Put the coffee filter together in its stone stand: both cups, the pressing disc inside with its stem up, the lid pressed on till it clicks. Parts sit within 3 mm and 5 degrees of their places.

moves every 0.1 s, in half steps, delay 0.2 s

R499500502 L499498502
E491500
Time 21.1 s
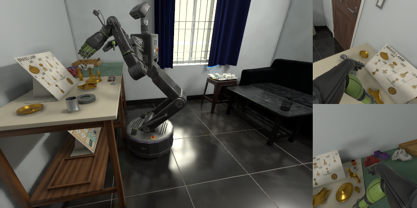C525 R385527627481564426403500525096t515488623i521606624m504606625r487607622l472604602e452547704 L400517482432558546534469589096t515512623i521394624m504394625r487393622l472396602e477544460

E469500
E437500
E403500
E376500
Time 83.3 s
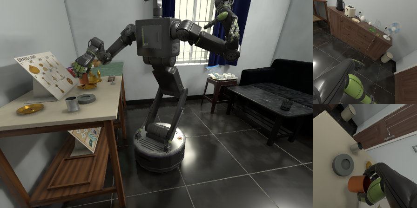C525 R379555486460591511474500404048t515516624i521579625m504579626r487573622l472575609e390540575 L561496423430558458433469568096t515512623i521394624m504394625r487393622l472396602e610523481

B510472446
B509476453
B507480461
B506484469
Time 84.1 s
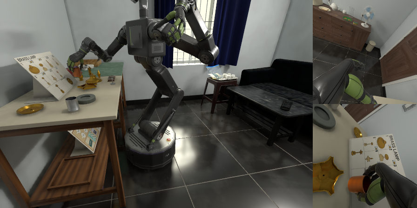C525 R350555527464591521449500414048t515516624i521580626m505579626r487573622l472575609e383540608 L509495420422558477453469583096t515512623i521394624m504394625r487393622l472396602e575522464

hold
hold
hold
hold
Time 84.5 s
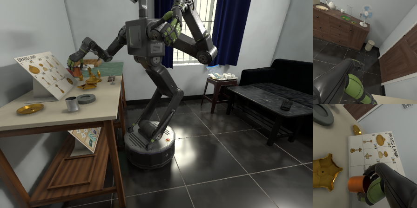C525 R350555528464591522449500414048t515516624i521580626m505579626r487573622l472575609e383540608 L509496420421558478454469583096t515512623i521394624m504394625r487393622l472396602e575523464

R510500484500492500500
R521500463500484500500
R536502440500474500500
R545504425500466500500
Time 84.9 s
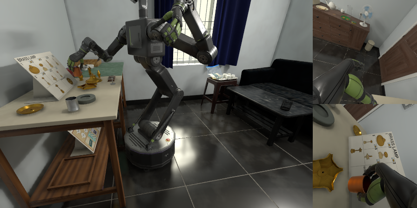C525 R351555526463591520452500412048t515516624i521580626m505579626r487573622l472575609e383541605 L508495420421558478454469583096t515512623i521394624m504394625r487393622l472396602e575523464

R552506417500462500500
R553504415498462499500
R554504413498462499500
R556504414500462500500
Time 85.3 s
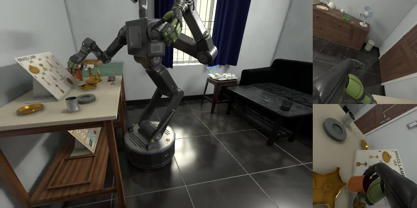C525 R361556509459591511475501403048t515516624i521580626m505579626r487573622l472575609e383544593 L508496420421558478454469583096t515512623i521394624m504394625r487393622l472396602e575523464

R558504412498462499500
R558504412498462499500
R560504413498462499500
R560502413498462499500
